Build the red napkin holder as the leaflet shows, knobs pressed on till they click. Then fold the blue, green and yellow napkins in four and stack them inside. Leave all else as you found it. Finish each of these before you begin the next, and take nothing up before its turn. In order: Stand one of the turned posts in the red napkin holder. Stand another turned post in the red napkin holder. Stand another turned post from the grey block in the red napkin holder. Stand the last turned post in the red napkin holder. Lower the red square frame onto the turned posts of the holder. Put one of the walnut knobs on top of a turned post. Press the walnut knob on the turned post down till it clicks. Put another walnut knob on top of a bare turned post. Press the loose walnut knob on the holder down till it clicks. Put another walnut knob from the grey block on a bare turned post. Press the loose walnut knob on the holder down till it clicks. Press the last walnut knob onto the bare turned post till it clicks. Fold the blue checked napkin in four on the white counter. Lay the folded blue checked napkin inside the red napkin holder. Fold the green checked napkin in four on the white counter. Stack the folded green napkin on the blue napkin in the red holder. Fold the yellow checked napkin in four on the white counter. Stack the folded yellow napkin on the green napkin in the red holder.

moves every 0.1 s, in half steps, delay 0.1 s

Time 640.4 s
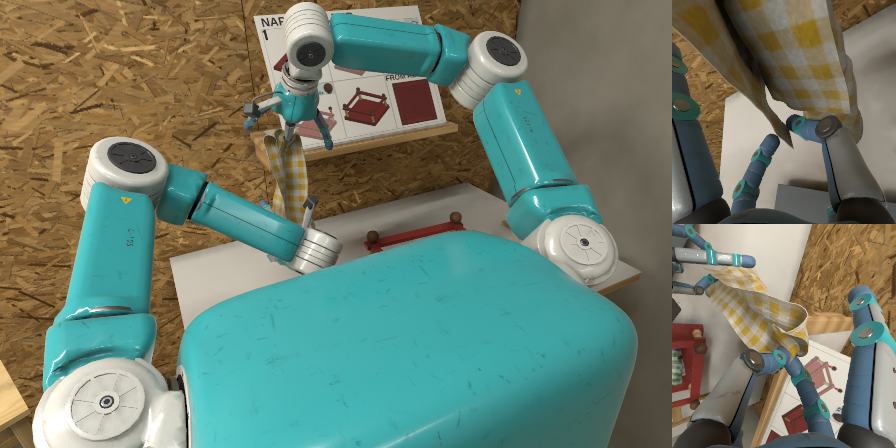C529 R476554442474581552515450585000t500500621i575500622m500508623r423500621e559528426 L470609434465541584583472548011t500510624i596500609m500486623r408500612e428550380

Lt500494500m500506500
Lt500495500m500506500
Lm500506499
Lt500494499m500506499
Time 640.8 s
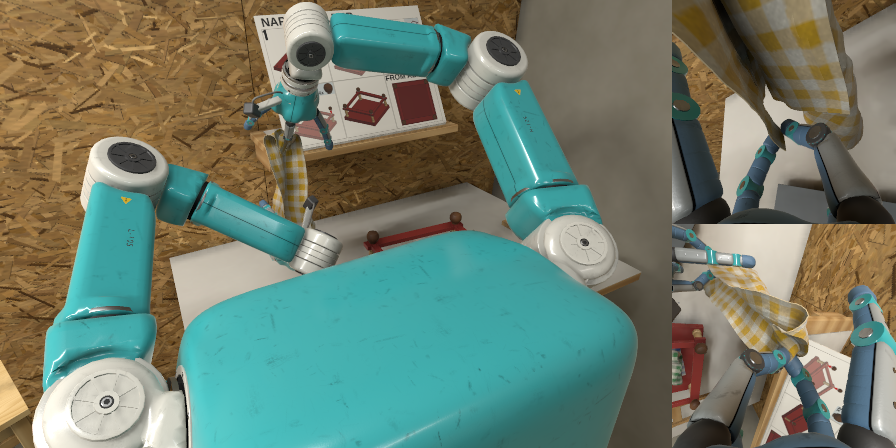C529 R476554442474581552515450585000t500500621i575500622m500508623r423500621e559528426 L470609434465541584583472548000t500505624i596500609m500491624r408500612e428550380

Lm500508501
Lm500509501
Lt500487493m500518491r497500497
Lt500472479i496500503m500538465r499500499
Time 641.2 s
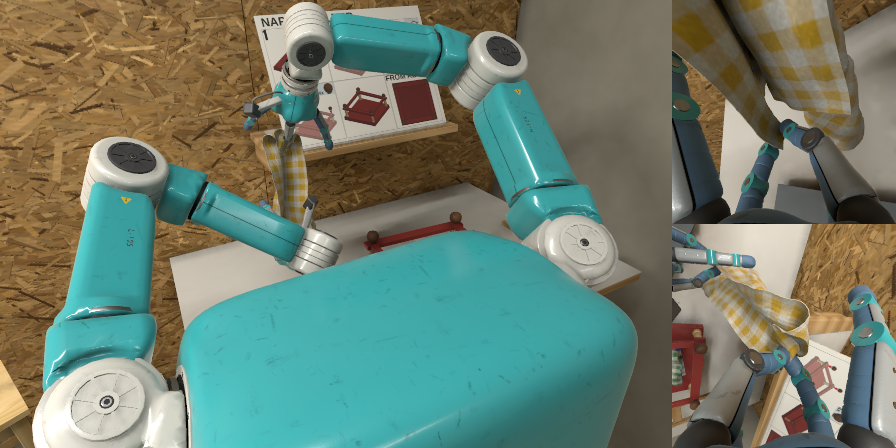C529 R476554442474581552515450585000t500500621i575500622m500508623r423500621e559528426 L470609434465541584583472548000t500504625i596500609m500491628r408500612e428550380

Lt500462462i495500504m500546436r501500501
Lt500461458i495500504m500547429r503500503
Lt500467462i495500504m500546432r504500503
Lt500467463i495500504m500547433r504500503
